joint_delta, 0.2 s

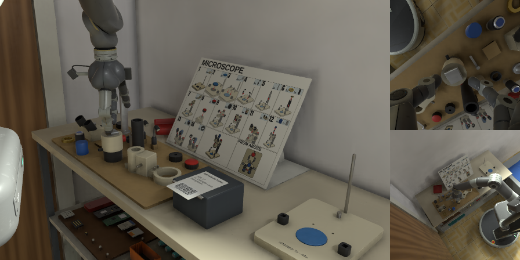R joints -49 40 14 92 -27 56 -19, 369 517 124, 1 2 -100, 32 95 2, 50, tips 0 -38 176, 30 124 157, 0 36 178, -30 124 157. Torso joints 730. Base. Camera 225 -547 473, 33 88 -34, 94 -35 1

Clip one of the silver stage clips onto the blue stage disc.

R500507499503501488505518t500488500i500500500m500512500r500500500
